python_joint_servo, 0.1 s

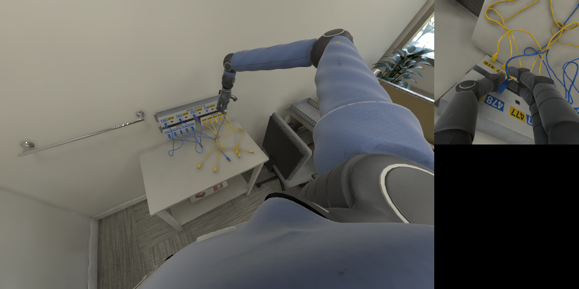R joints 95 51 -114 83 -61 -1 3, 891 -478 242, 20 0 -98, -50 86 -10, 3, tips 0 -14 177, 15 10 179, -15 13 179. Torso joints 891. Base. Head -27 51. Camera 124 -43 921, 56 -28 -78, -45 -89 0
arm.servo_j([1.660, 0.889, -1.986, 1.456, -1.059, -0.018, 0.047])
arm.gripper.move(0.003)
arm.move_thumb(0.000, -0.014, 0.177)
arm.move_index(0.015, 0.010, 0.179)
arm.move_middle(-0.015, 0.013, 0.179)
torso.move(0.891)
base.move(0.000, 0.000, 0.000)
head.move(-0.470, 0.889)

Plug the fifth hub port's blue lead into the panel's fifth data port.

arm.servo_j([1.656, 0.871, -1.983, 1.424, -1.055, -0.013, 0.036])
arm.gripper.move(0.000)
arm.move_thumb(0.000, -0.005, 0.173)
arm.move_index(0.015, 0.002, 0.176)
arm.move_middle(-0.015, 0.003, 0.175)
base.move(0.000, 0.000, 0.001)
